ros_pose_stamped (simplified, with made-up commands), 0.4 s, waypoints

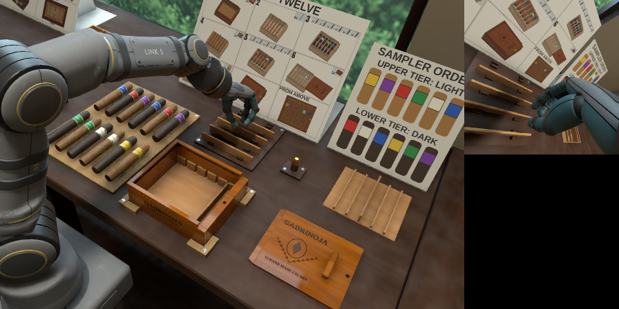R 516 -122 87, -1 -16 -99, 86 -51 7, 12, tips 13 27 104, 20 51 106, 5 51 105. Base. Camera -89 -425 656, 63 33 -71, 53 -85 8
pose: {position: {x: 0.5158, y: -0.1218, z: 0.0865}, orientation: {x: 0.868, y: 0.491, z: -0.045, w: 0.067}}
gripper: {position: 0.0117}
thumb: {thumb_x: 0.0125, thumb_y: 0.0270, thumb_z: 0.1045}
index: {index_x: 0.0204, index_y: 0.0513, index_z: 0.1055}
middle: {middle_x: 0.0055, middle_y: 0.0512, middle_z: 0.1055}
base: {forward: 0.0000, left: 0.0000, turn_left: 0.000}

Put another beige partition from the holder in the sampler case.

pose: {position: {x: 0.5945, y: -0.1081, z: 0.0625}, orientation: {x: 0.732, y: 0.681, z: -0.008, w: 0.007}}
gripper: {position: 0.0115}
thumb: {thumb_x: 0.0127, thumb_y: 0.0267, thumb_z: 0.1045}
index: {index_x: 0.0204, index_y: 0.0509, index_z: 0.1054}
middle: {middle_x: 0.0055, middle_y: 0.0513, middle_z: 0.1054}
